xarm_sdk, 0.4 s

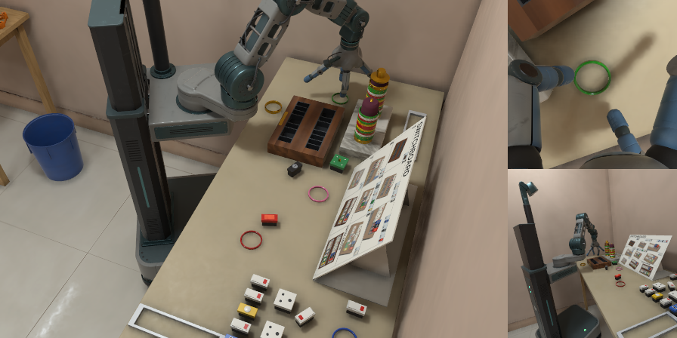R 549 41 62, 0 0 -100, 21 98 0, 65, tips 0 -42 158, 124 0 138, 0 42 158, -124 0 138. Base. Camera 83 -1279 1134, 8 67 -74, 99 -12 0
arm.set_servo_cartesian([549.4, 40.9, 62.3, 179.8, 0.0, 167.6])
arm.set_gripper_position(344)
arm.move_thumb(0.0, -42.2, 157.6)
arm.move_index(124.2, 0.0, 138.0)
arm.move_middle(0.0, 41.8, 157.5)
arm.move_ring(-124.2, 0.0, 137.9)
base.move(0.0, 0.0, 0.0)

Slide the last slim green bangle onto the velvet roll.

arm.set_servo_cartesian([549.0, 41.4, 56.5, 179.9, -0.1, 167.6])
arm.set_gripper_position(328)
arm.move_thumb(0.0, -40.2, 157.1)
arm.move_index(123.3, 0.0, 139.2)
arm.move_middle(0.0, 39.3, 157.0)
arm.move_ring(-123.4, 0.0, 139.2)
